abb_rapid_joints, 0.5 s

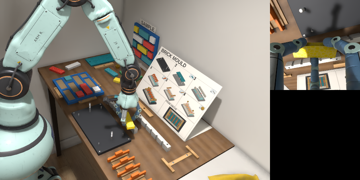R joints 22 23 122 5 28 -70, 363 -154 106, 0 -1 -100, 72 70 -1, 42, tips 0 -27 146, 24 14 146, -28 16 147. Torso joints 292. Base. Camera -111 -809 844, 50 64 -58, 83 -56 9
MoveAbsJ [21.9,23.4,122.4,4.6,28.0,-70.1], vmax, fine, tool0;
g_MoveTo 42.2;
Set_thumb [0.0,-27.4,146.4];
Set_index [24.0,13.5,146.0];
Set_middle [-28.2,15.7,147.2];
Set_torso [292.0];
Set_base [0.0,0.0,0.0];

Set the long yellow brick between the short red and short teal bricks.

MoveAbsJ [4.4,18.7,131.5,0.7,23.4,-53.5], vmax, fine, tool0;
g_MoveTo 27.3;
Set_thumb [0.0,-24.5,145.0];
Set_index [20.0,13.7,145.0];
Set_middle [-20.5,11.8,145.3];
Set_base [-0.1,-0.1,0.0];
